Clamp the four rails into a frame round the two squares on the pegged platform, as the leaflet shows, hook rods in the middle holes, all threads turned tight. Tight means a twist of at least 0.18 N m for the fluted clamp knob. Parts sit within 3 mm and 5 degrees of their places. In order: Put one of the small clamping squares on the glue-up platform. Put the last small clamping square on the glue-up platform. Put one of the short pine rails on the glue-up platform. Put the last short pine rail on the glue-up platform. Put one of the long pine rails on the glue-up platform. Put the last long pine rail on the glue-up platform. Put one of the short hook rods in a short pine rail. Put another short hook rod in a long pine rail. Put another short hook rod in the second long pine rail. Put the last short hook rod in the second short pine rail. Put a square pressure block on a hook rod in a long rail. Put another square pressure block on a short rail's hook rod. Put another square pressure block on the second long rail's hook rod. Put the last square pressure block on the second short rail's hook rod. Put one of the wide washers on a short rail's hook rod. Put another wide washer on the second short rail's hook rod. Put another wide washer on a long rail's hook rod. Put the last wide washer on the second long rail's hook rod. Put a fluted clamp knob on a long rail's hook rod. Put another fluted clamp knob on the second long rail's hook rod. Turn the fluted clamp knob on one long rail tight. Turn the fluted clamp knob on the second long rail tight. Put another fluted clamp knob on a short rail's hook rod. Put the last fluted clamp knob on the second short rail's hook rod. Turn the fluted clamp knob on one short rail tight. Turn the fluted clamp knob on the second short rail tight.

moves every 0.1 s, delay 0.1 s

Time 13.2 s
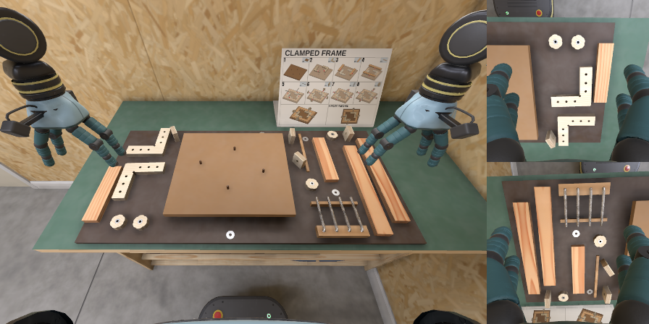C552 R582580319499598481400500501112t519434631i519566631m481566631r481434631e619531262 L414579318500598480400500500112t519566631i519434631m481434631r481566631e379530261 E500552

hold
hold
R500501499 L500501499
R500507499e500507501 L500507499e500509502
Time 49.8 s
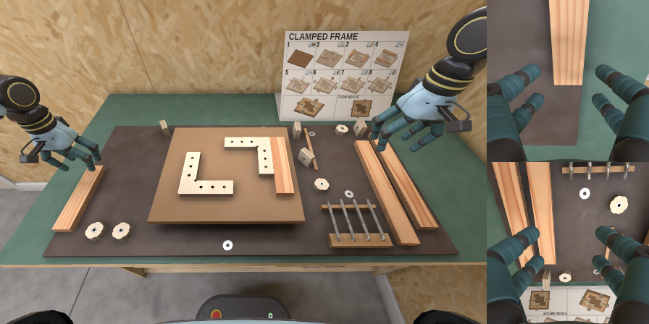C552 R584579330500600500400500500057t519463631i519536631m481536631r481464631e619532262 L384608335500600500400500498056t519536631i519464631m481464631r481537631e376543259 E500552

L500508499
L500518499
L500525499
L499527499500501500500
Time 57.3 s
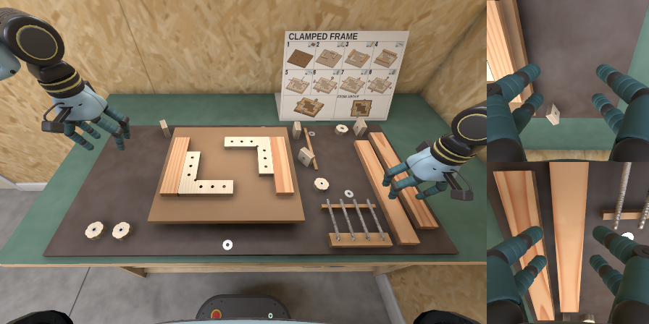C552 R599607314500600500400500501050t519467632i519533631m481533631r481467631e626548243 L416582332501600501400501499057t519537631i519464631m481463631r481536631e380534265 E500552

L487493492
hold
hold
hold
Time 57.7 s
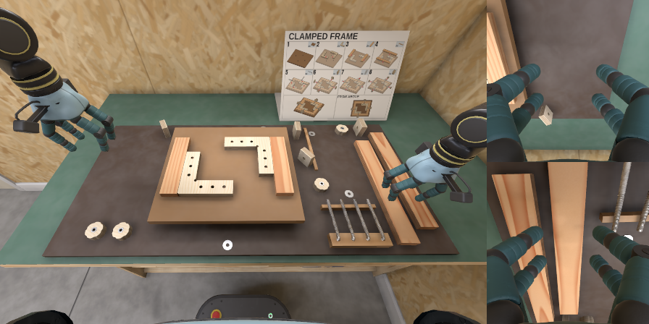C552 R599607314500600500400500501050t519467632i519533631m481533631r481467631e626548242 L411579329500600500400500499057t519537631i519464631m481463631r481536631e377535261 E500552

hold
R500503498
R500509498
R500518498
R500524498
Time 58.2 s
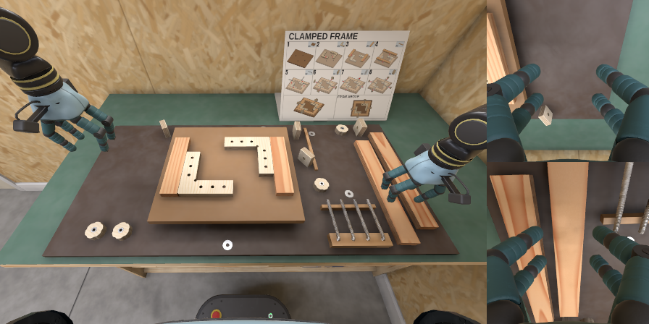C552 R599609313500600500400500501050t519467632i519533631m481533631r481467631e626549242 L411579329500600500400500499057t519537631i519464631m481463631r481536631e378535261 E500552

R500526498
R500524498
R500518499
R500511499
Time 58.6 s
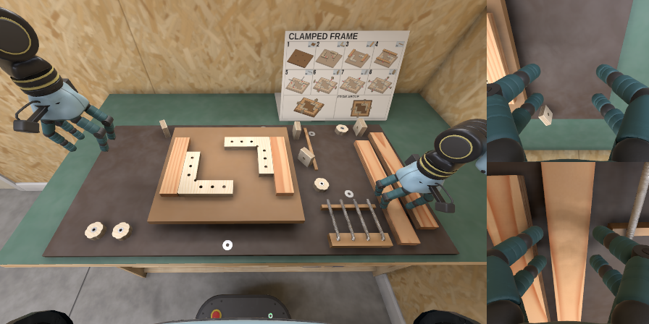C552 R599618313500600500400500501050t519467632i519533631m481533631r481467631e626549243 L411579329500600500400500499057t519537631i519464631m481463631r481536631e378535261 E500552

hold
hold
hold
Rt500505500i500495500m500495500r500505500
hold
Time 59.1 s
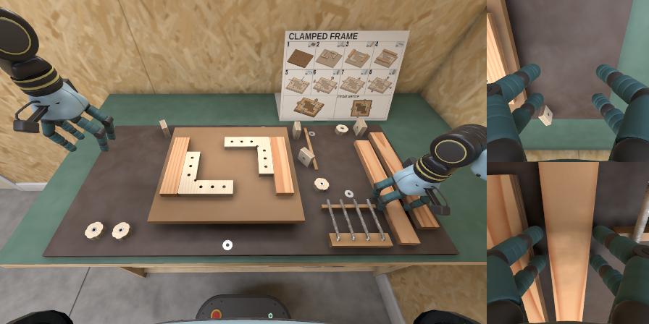C552 R599620313500600500400500501050t519467632i519533631m481533631r481467631e626549243 L411579329500600500400500499057t519537631i519464631m481463631r481536631e378535261 E500552

Rt500506500i500495500m500495500r500505500
Rt500504500i500495500m500495500r500505500
Rt500510497i500486496m500485496r500515496
Rt500519493i500471490m500471490r500528490
Rt500524491i500465486m500465486r500534486
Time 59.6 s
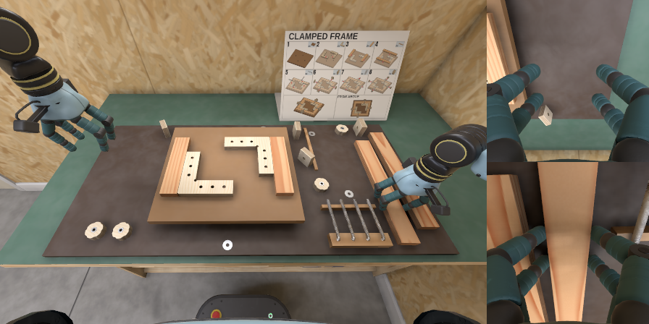C552 R599620313500600500400500501040t519473631i519529631m481529631r481472631e626549243 L411579329500600500400500499057t519537631i519464631m481463631r481536631e378535261 E500552

R500497499t500521493i500469488m500469488r500531488
R499494499t500519494i500470489r500529489
R495486498500498500500t500518494i500471489m500471489r500527489
R489477498500495500500i500472490m500472490r500527490
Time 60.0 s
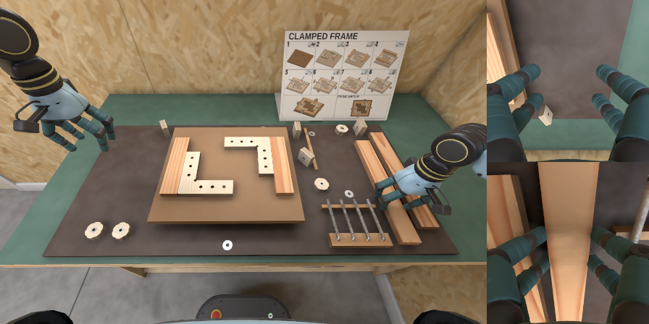C552 R599619313500600500400500501039t519474630i519528631m481528631r481473631e626549243 L411579329500600500400500499057t519537631i519464631m481463631r481536631e378535261 E500552

R478467498500489500500r500526490
R466460497500484500500t500517495
R452457496500478500500
R443459495501473500500
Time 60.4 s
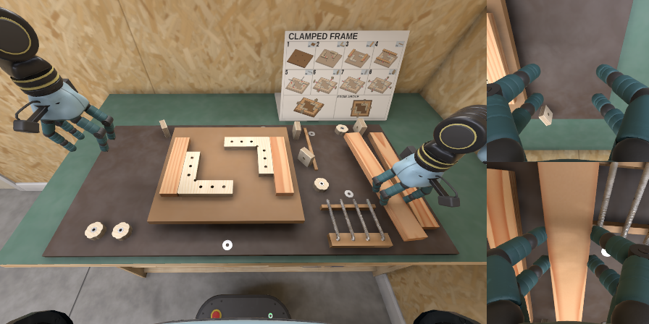C552 R590608312500600500401500487039t519474630i519528631m481528631r481473631e626548244 L411579329500600500400500499057t519537631i519464631m481463631r481536631e377535261 E500552

R437463494501470500500
R433467494500468501500
R431473493500467501500
R429478493500466501500
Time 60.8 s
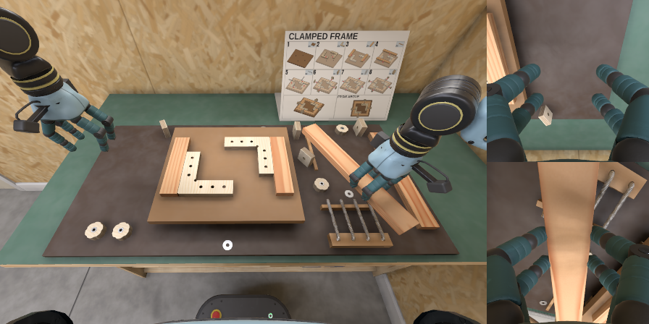C552 R568595311501600500412501452039t519474630i519528631m481528631r481473631e623541255 L411579329500600500400500499057t519537631i519464631m481463631r481536631e378535261 E500552

R427485493500465501500e468471552
R426491493500465501500e462473553
R426499493500465501500e455479553
R426506493500465502500e449486551
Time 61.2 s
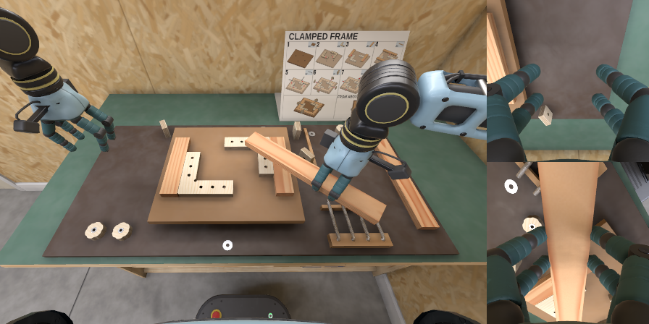C552 R543590308501600500440501420039t519474630i519528631m481528631r481473631e613531273 L411579329500600500400500499057t519537631i519464631m481463631r481536631e378535261 E500552

R427513493500465502500e445492548
R429518493500466502500e441499544
R436521493500470502500e443506537
R444522494500474502500e448509529
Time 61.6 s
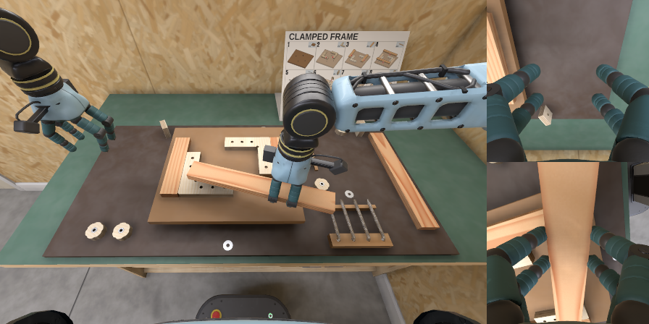C552 R518595306501600500477500403039t519474630i519528631m481528631r481473631e594527290 L411580329500600500400500499057t519537631i519464631m481463631r481536631e378535260 E500552

R459518495500481502500
R474512497500487502500
R487506498501493502500
hold
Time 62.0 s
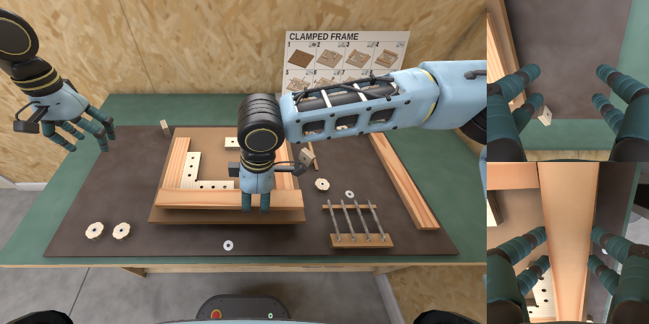C552 R504601305501600500500500400039t519474630i519528631m481528631r481473631e579530298 L411580329500600500400500499057t519537631i519464631m481463631r481536631e378535260 E500552

hold
hold
hold
R501502500
R501506500
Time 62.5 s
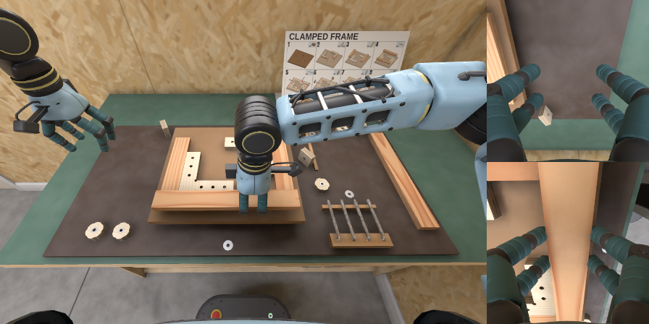C552 R503602305500600500501500400039t519474630i519528631m481528631r481473631e578530299 L411580329500600500400500499057t519537631i519464631m481463631r481536631e378535260 E500552

R501511500
R501513500
R501512500499500501500
R501510501
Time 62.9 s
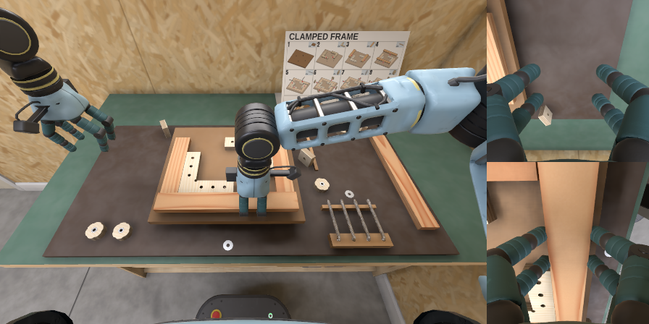C552 R503606305500600500501500400039t519474630i519528631m481528631r481473631e578532299 L411579329500600500400500499057t519537631i519464631m481463631r481536631e378535260 E500552

R501507501
R501504501
R501502500
R501501500
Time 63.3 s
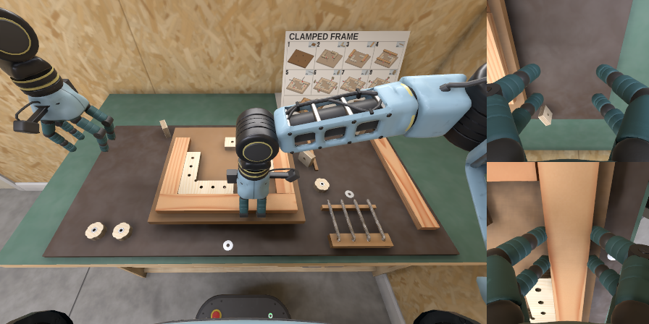C552 R503608306499600499501499400039t519474630i519528631m481528631r481473631e578534300 L411579329500600500400500499057t519537631i519464631m481463631r481536631e378535260 E500552

hold
hold
R501500499
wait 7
R502500499t500508498i500485496m500485496r500514496
Rt501500500i500501500m500499500r500499500
Rt500498500i500502500m500502500r500498500
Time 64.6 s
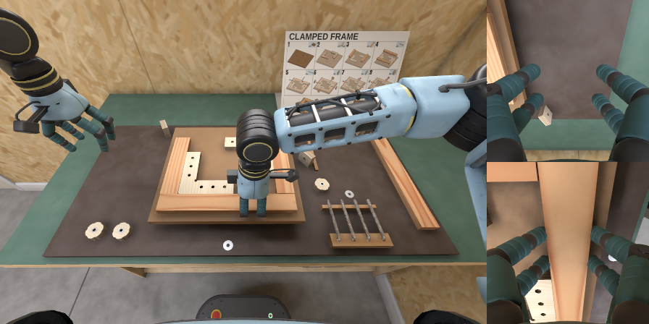C552 R503609306499600499501499400040t519473630i519529631m481529631r481473631e578534300 L411580329500600500400500499057t519537631i519464631m481463631r481536631e378535260 E500552

R501500499t500496500i500504500m500504500r500496500
Ri500504500m500504500
hold
Rt500498500i500501500r500497500
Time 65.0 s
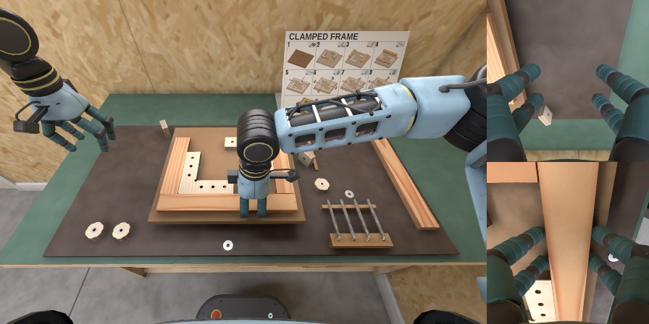C552 R503609306499600499501499400048t519469630i519533631m481533631r481469631e578535300 L411580329500600500400500499057t519537631i519464631m481463631r481536631e378535260 E500552

hold
R501498499t500498500
R501496499
R501490499
R502483499
R508476501500503499500t500497500i500503500m500503500r500496500e506487495
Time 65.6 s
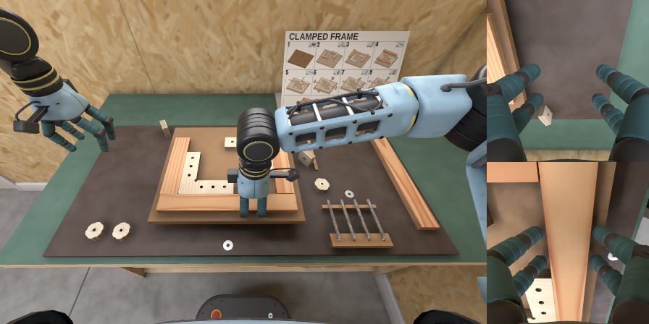C552 R503608306499600499501499400050t519467630i519533631m481534631r481467631e578534300 L411580329500600500400500499057t519537631i519464631m481463631r481536631e378535260 E500552

R517474505500506499500e515485491
R530478510500512500500r500497500
R545487516500518500500t500499501
R557496521500522500500
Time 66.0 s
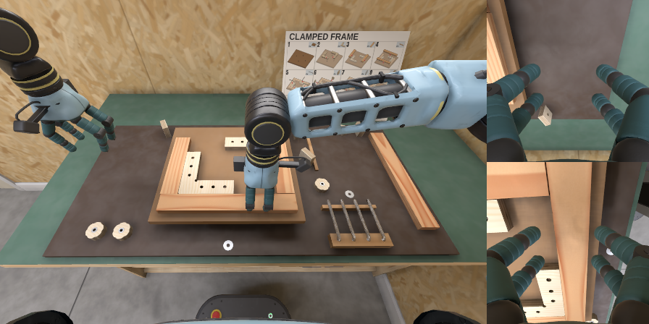C552 R509599308500600500494500400055t519464630i519535631m481536631r481464631e583530297 L411580329500600500400500499057t519537631i519464631m481463631r481536631e378535260 E500552

R565503523500525499500e546506473
R568506524500527499500e544507470
R568506524500528499500e540508469
R569506525500528499500e535511470
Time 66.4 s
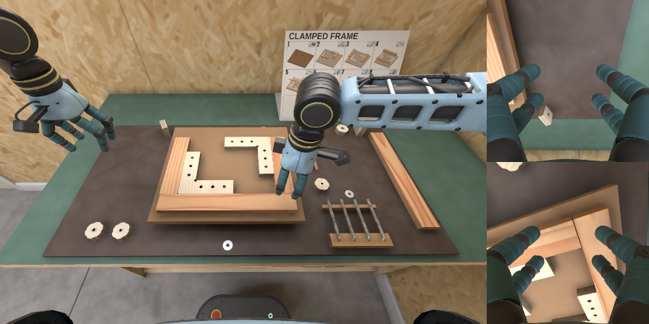C552 R529599316499600500466499406056t519464631i519536631m481536631r481464631e599531287 L411579329500600500400500499057t519537631i519464631m481463631r481536631e378535260 E500552

R569507525500528499500e530511471
R570507525500528499500e525511473
R570507525501528499500e520510476
R570507525501528498500e516508479
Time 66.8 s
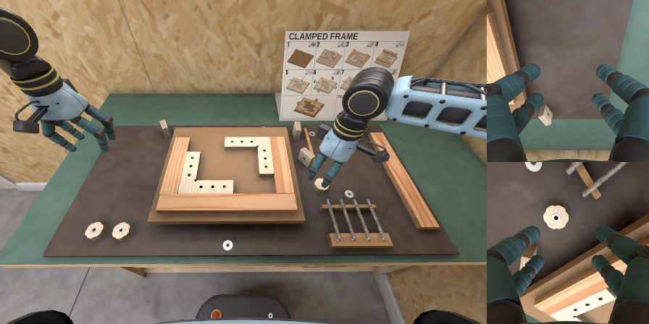C552 R553601326499600499436499423056t519464631i519536631m481536631r481464631e612535276 L411579329500600500400500499057t519537631i519464631m481463631r481536631e378535260 E500552

R569507525501527498500
R569507525500527499500
R569506525500528499500
R570506525500528499500
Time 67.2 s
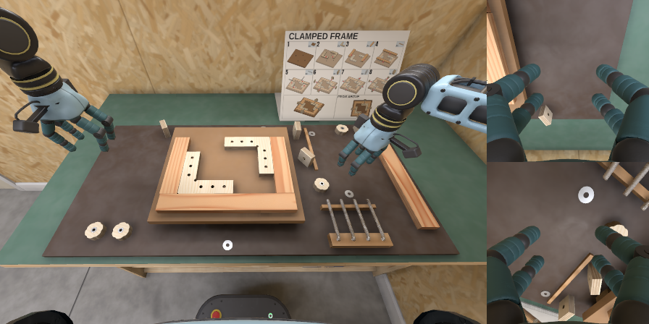C552 R577604335499600500414499448056t519464631i519536631m481536631r481464631e617538270 L411579329500600500400500499057t519537631i519464631m481463631r481536631e378535260 E500552

R569506525501528498500
R566506524501526498500e495501509
R559506522501524498500
R548504518501519499500
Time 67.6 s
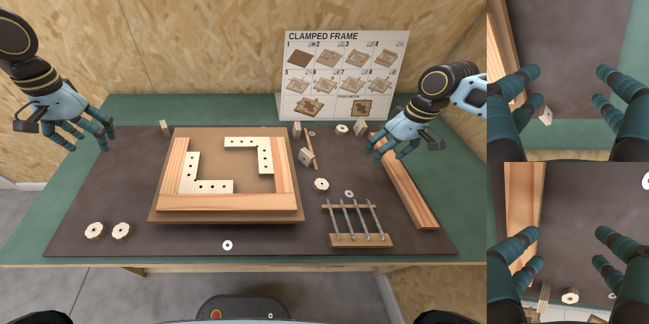C552 R601606344499600500402499480056t519464631i519536631m481536631r481464631e617540270 L411579329500600500400500499057t519537631i519464631m481463631r481536631e377535260 E500552

R534503512501514499500
R520501507501508499500
hold
hold
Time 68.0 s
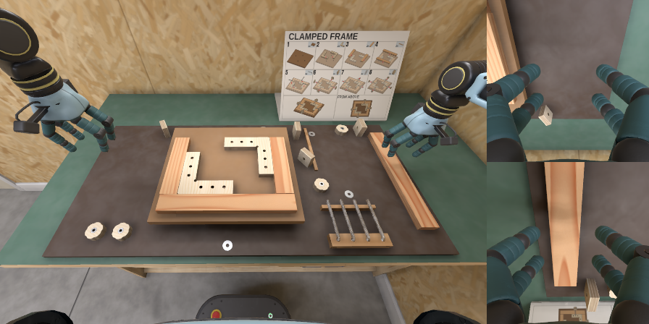C552 R615608349499600500400499499056t519464631i519536631m481536631r481464631e615541273 L411579329500600500400500499057t519537631i519464631m481463631r481536631e377535260 E500552

hold
hold
hold
hold
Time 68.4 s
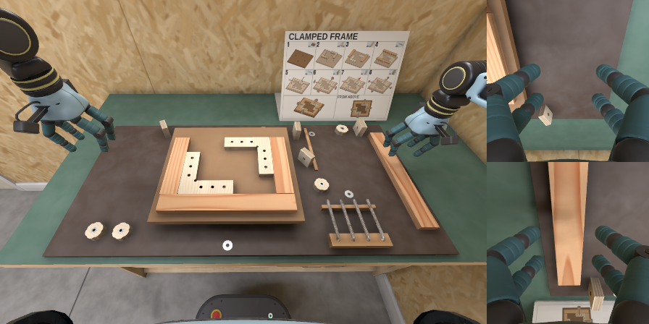C552 R616608350500600500400500500056t519464631i519536631m481536631r481464631e614541273 L411579329500600500400500499057t519537631i519464631m481463631r481536631e377535260 E500552

R499499499
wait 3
R499504499
R499509498
R500518498
R500525497499500500500
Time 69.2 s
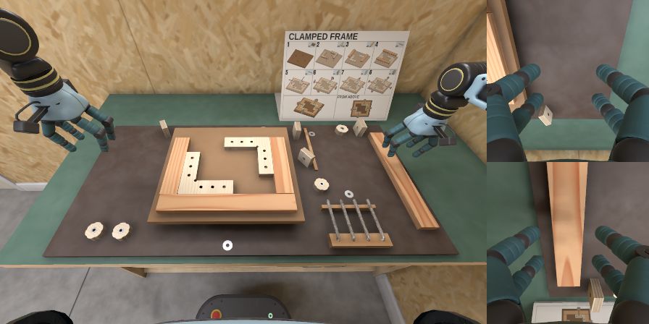C552 R616609350500600500400500500056t519464631i519536631m481536631r481464631e614542274 L411579329500600500400500499057t519537631i519464631m481463631r481536631e378535260 E500552

R500528497
R500525498
R500518498
R500511499
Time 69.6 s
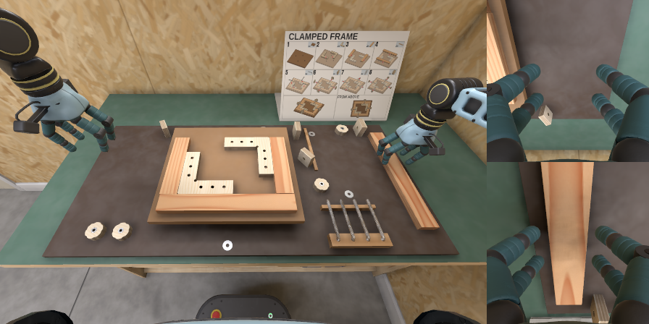C552 R616618349500600499400500500056t519464631i519536631m481536631r481464631e614545275 L411579329500600500400500499057t519537631i519464631m481463631r481536631e377535260 E500552

hold
hold
hold
Rt500506500i500494500m500494500r500506500
Rt500503500i500496500m500496500r500505500
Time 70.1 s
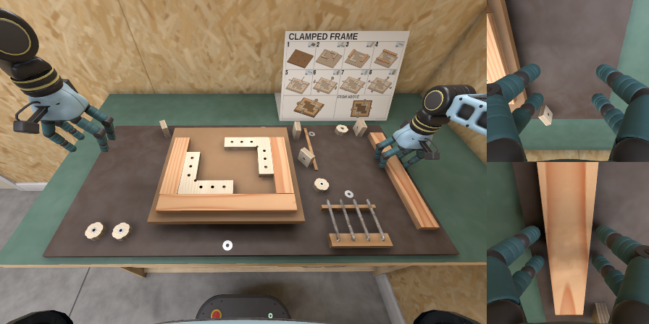C552 R616621349500600499400500500056t519464631i519536631m481536631r481464631e614546275 L411579329500600500400500499057t519537631i519464631m481463631r481536631e377535260 E500552

Rt500512498i500482497m500482497r500518497
Rt500505500i500495500m500495500r500505500
Rt500505500i500500501m500495500r500504500
Rt500507499i500489498m500489498r500512498
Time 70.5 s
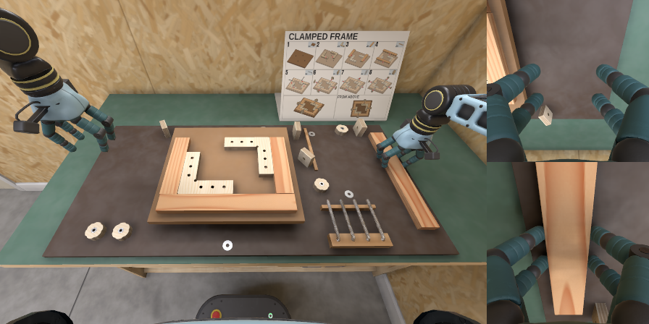C552 R616621349500600499400500500043t519471631i519530631m481529631r481471631e614546275 L411579329500600500400500499057t519537631i519464631m481463631r481536631e377535260 E500552

Rt500518495i500472491m500472491r500528491
Rt500526489i500459481m500460481r500539482
Rt500523491i500463484m500463484r500536484
R499497499t500521493i500466486m500466486r500533487
R497495499t500519494i500468487m500468487r500531488
